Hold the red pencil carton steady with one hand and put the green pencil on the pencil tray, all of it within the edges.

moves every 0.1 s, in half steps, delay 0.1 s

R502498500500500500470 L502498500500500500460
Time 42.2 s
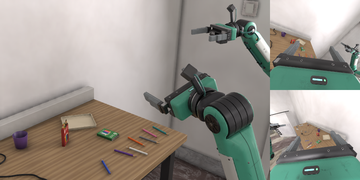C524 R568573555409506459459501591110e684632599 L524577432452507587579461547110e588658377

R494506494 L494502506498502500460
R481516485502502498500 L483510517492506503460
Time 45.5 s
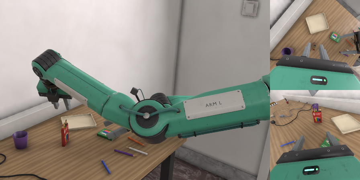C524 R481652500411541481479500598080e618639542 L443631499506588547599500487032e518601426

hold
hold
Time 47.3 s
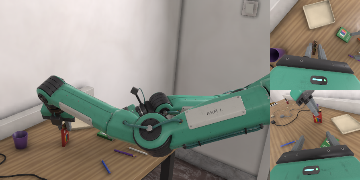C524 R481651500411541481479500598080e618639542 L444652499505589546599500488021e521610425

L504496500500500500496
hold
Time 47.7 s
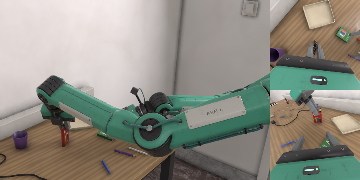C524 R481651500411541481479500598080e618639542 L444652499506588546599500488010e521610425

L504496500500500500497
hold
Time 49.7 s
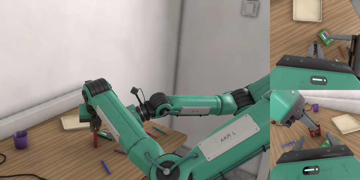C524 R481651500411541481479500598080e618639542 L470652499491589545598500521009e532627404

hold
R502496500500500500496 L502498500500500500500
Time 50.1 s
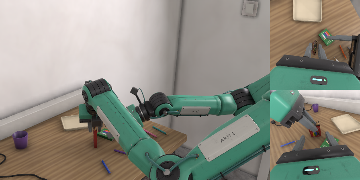C524 R481651500411541481479500598072e618639542 L470652499490589546598500521022e532627404

R502498502500500500496
hold
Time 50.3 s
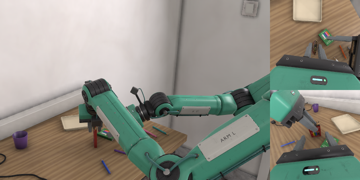C524 R481651500411541481479500598072e618639542 L470652499490589546598500521022e532627404

R502498500500500500496
hold
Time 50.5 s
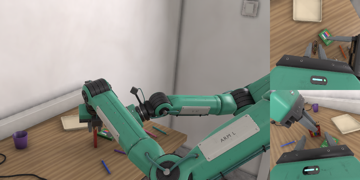C524 R481651500411541481479500598064e617639542 L470652499490589546598500521022e532627404

R504496500
Re495492508
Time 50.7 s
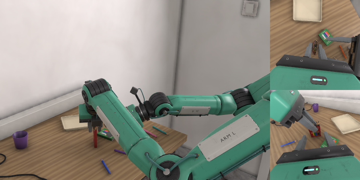C524 R481651500411541481479500598064e617639542 L470652499490588546598500521022e532627404

Re490478525
Re484468535
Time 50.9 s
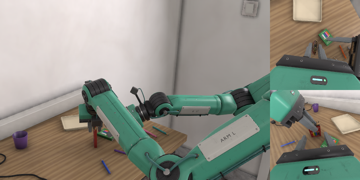C524 R481651500411541481479500598064e617638543 L470652499490588546598500521022e532627404

Re482466535
R500500500e484470527 L502496502
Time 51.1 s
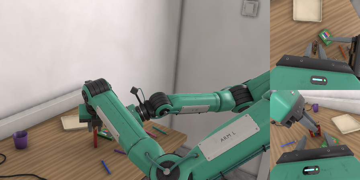C524 R481651500411541481479500598064e616635547 L470652499490588546598500521022e532627404

R492502497e482476507 L502488502
R482510495e479480485 L504478500
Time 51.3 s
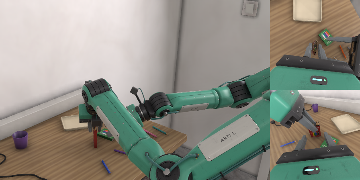C524 R480652500411541481479500598064e614632550 L470652499490588546598500521022e532627404

R467518490500502500500e470476466 L504464498
R457520491 L502454500
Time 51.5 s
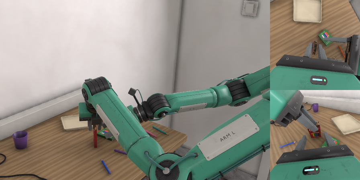C524 R478653499411541481479500598064e612630549 L470650499490588546598500521022e531627404

R461518491 L502450500
R472514494 L504454502
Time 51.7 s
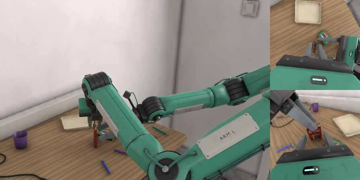C524 R473656498411541481480500598064e608627544 L470645499490588546598500521022e530625404

R484506497 L504466502502500502500
R494502498 L502478500
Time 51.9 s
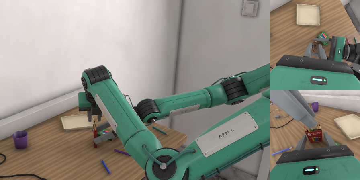C524 R468658497411541482480500598064e605624539 L470639499490588546598500521022e528623404

hold
L502494500
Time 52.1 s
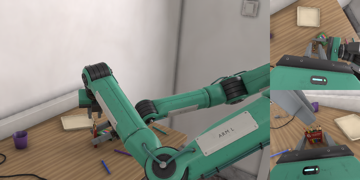C524 R468658497411541482480500598064e605624539 L470638499490588547598501521022e528622404

R502496500500500500496
hold
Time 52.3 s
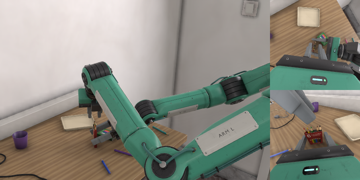C524 R468658497411541482480500598064e605624539 L470638499490588546598500521022e528622404

R504498500500500502496
R504498500
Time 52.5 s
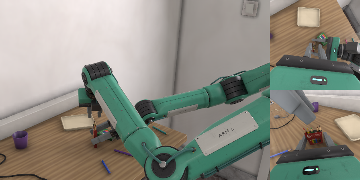C524 R468658497411541482480500598060e604623538 L470637499490588546598500521022e528622404

R504498500500500500496
R504496500
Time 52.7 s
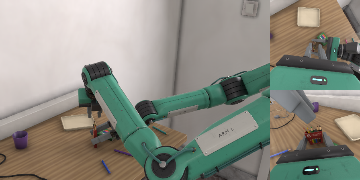C524 R468658497410540482480500598056e605624538 L470637499490588546598500521022e528622404

R504496500500500500496
hold
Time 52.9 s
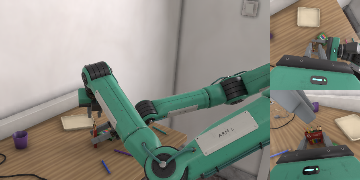C524 R468658497411541482480500598049e605624538 L470637499490588546598500521022e528622404

R504498500500500500496
hold
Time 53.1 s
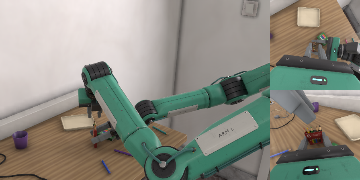C524 R468658497411541482480500598049e605624538 L470637499490588546598500521022e528622404

hold
hold
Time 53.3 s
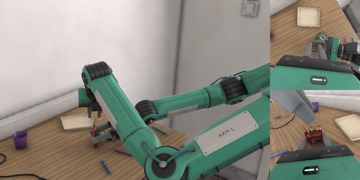C524 R468658497411541482480500598049e605624538 L470637499490588546598500521022e528622404

hold
hold
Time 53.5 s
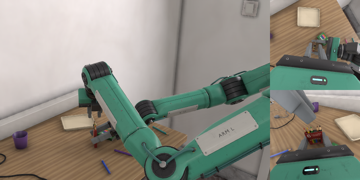C524 R468658497411541482480500598049e605624538 L470637499490588546598500521022e528622404

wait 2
L504506500500500500496
L504514500
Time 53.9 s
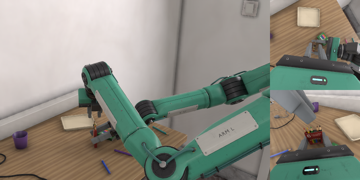C524 R468658497411541482480500598049e605624538 L470638499490588547598500521022e528622404

L504524500498500500500
L504532500
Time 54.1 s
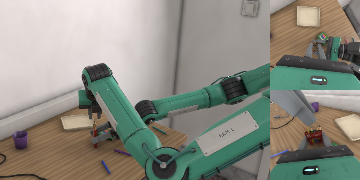C524 R468658497411541482480500598049e605624538 L470640499490588546598500521018e529623404

L502532500
L502524498
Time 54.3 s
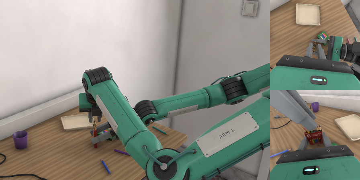C524 R468658497411541482480500598049e605624538 L470644499490588546598500521018e530624403

L504514500
L502506500500500500500
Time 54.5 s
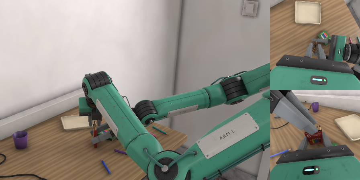C524 R468658497411541482480500598049e605624538 L470647499490588546598500521018e530625403

hold
hold
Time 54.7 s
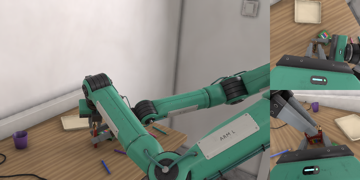C524 R468658497411541482480500598049e605624538 L470647499490588546598500521018e530625403

L504498502500500500496
hold
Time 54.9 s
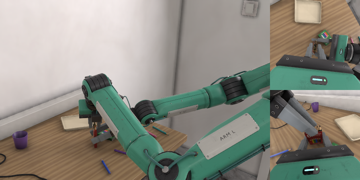C524 R468658497411541482480500598049e605624538 L470648499490588546598500521018e530625403

L502498500500500500496
L502496500
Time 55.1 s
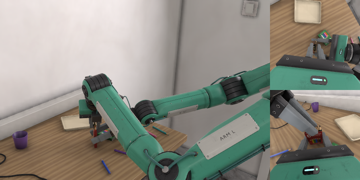C524 R468658497411541482480500598049e605624538 L470648499490588546598500521010e530625403

L502496500500500500497
hold
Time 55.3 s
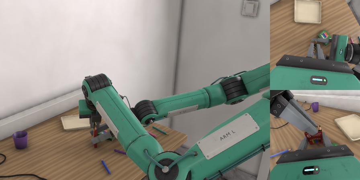C524 R468658497411541482480500598049e605624538 L470648499490588546598500521010e530625403

L502496500
L502494500500500500497
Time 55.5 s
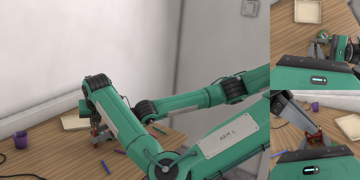C524 R468658497411541482480500598049e605624538 L470647499490588546598500521006e530625403

L504484500e499502510
L504472500
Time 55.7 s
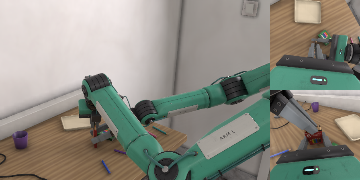C524 R468658497411541482480500598049e605624538 L470647499491588546598500521006e530625403

L502466502500500500506
L502462500
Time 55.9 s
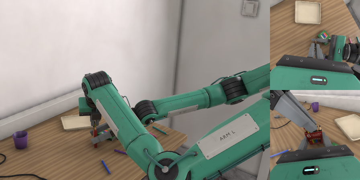C524 R468658497411541482480500598049e605624538 L471645499490588546598500521006e530625404

L504462500
L502470500
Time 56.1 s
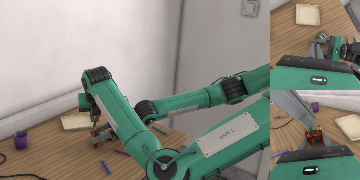C524 R468658497411541482480500598049e605624538 L470640499491588546598500521006e528623404

L502480502
hold
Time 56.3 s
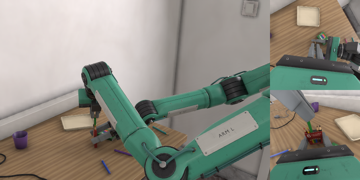C524 R468658497411541482480500598049e605624538 L470637499491588546598500521006e528622405

hold
hold
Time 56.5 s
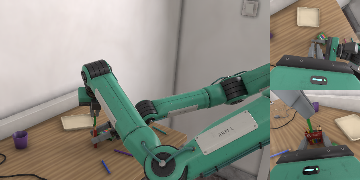C524 R468658497411541482480500598049e605624538 L470636499491588546598500521006e528622405

hold
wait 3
L502480500
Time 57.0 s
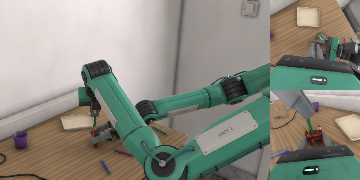C524 R468658497411541482480500598049e605624538 L470636499491588546598500521006e528622405

L502456500
L502428504498502502500
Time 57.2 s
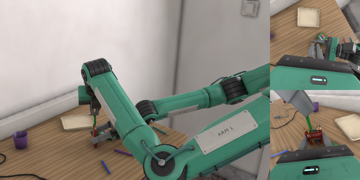C524 R468658497411541482480500598049e605624538 L470634499491588546598500521006e527621405

L501418508494508504500
L494442522483526509500
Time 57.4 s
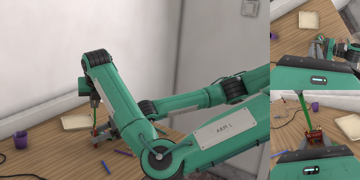C524 R468658497411541482480500598049e605624538 L470625499490589545598501519006e525618406

L487476539471542514500
R504498502 L483494547467546518500
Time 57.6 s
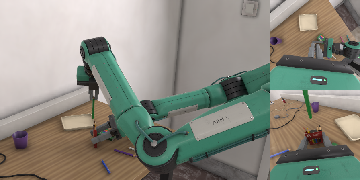C524 R468658497411541482480500598049e605624538 L469621502492592539600506506006e522612411

L483496545467548520500e482452585
L483498543467548518500
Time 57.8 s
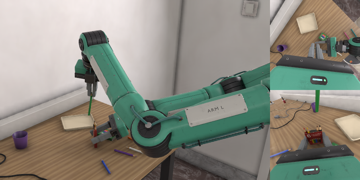C524 R468658497411541481480500598049e605624538 L466621509492596525597513481006e518604424

L481502545467548518500
L479512550467548520500
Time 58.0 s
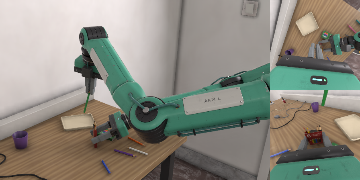C524 R468658497411541482480500598049e605624538 L464621514489598514591516462006e517598433

L477522552467548520500
L478536554467548520500
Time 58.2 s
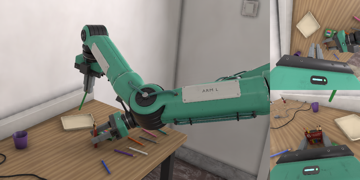C524 R468658497411541482480500598049e605624538 L462623518485599507584516448006e517596437

L476548556467548518500
L474558558467548518500
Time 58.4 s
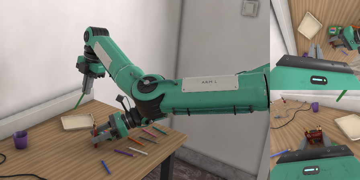C524 R468658497411541482480500598049e605624538 L459628524479598497572513431006e519592446

L476562558467548520500
L479564550473542518500
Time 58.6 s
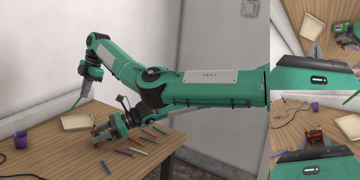C524 R468658497411541482480500598049e605624538 L455635531472595489557507418006e522590456

L485564539481532513500
L493550520491518509500
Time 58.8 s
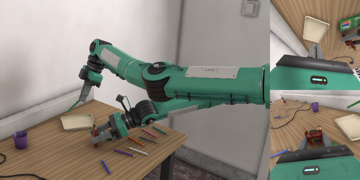C524 R468658497411541482480500598049e605624538 L452644537463591484542501409006e528590470

L502532506496506504500
R504498498 L504516500
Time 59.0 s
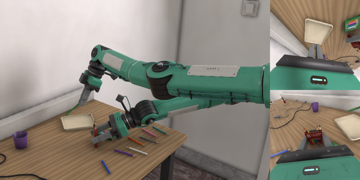C524 R468658497411541482480500598049e605624538 L452647537461590483539500408006e530591472

hold
hold
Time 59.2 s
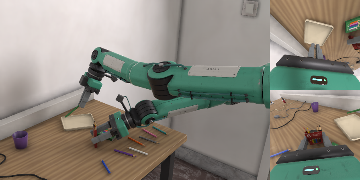C524 R468658497411541482480500598049e605624538 L452648538461590483539500408006e530591473

hold
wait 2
L506498496
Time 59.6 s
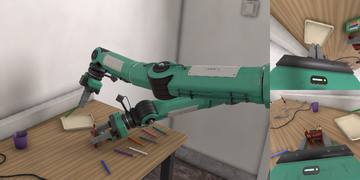C524 R468658497411541482480500598049e605624538 L452648538461591483539500408006e530591473

hold
L506496496
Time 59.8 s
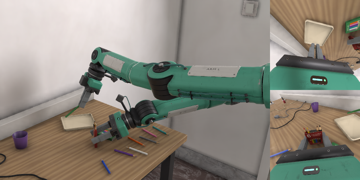C524 R468658497411541482480500598049e605624538 L452649538461590483539500408006e530591472

hold
hold
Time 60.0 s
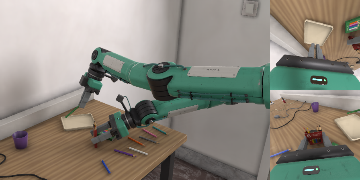C524 R468658497411541482480500598049e605624538 L452648537461591483539500408006e530591472

hold
L506506500
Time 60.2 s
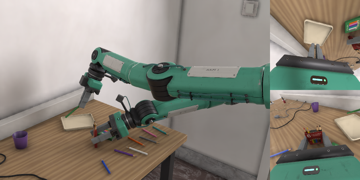C524 R468658497411541482480500598049e605624538 L452648537461591483539500408006e530591472

L508516499
L512528499
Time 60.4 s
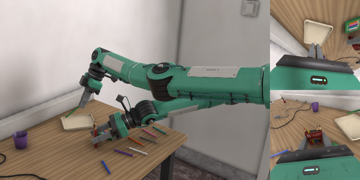C524 R468658497411541482480500598049e605624538 L452650537461591483539500408006e530592472

L516538499
L518542503502500500500
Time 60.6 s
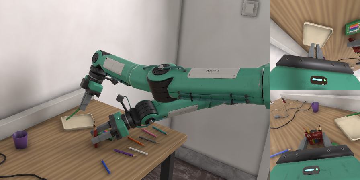C524 R468658497411541482480500598049e605624538 L453654537461591483539500408006e531594472

L520538505
L516530503
